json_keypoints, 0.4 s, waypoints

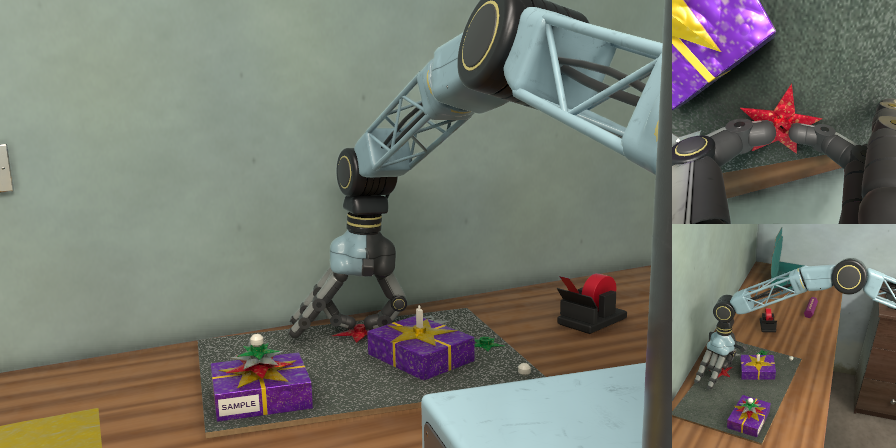R 970 86 22, 2 9 -100, 20 97 9, 13, tips 0 -21 158, 30 110 169, 0 15 159, -30 110 169. Camera -253 371 509, 95 -20 -23, -21 -98 -5
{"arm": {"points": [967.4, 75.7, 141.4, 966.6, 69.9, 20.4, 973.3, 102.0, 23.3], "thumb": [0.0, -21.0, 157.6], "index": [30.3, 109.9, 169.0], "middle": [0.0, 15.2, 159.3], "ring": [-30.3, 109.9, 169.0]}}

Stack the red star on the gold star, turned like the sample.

{"arm": {"points": [960.4, 72.2, 192.4, 961.1, 72.7, 72.0, 965.7, 92.1, 73.7], "thumb": [0.0, -17.0, 155.7], "index": [30.3, 111.5, 167.9], "middle": [0.0, 9.9, 158.0], "ring": [-30.3, 111.5, 167.9]}}
